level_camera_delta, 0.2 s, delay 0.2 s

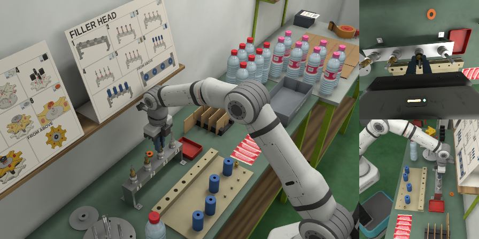R -85 929 992, 1 100 0, 60 0 80, 14. Base. Camera 1084, -1 63 78, 100 1 0

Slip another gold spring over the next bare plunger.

R500504500500500500486
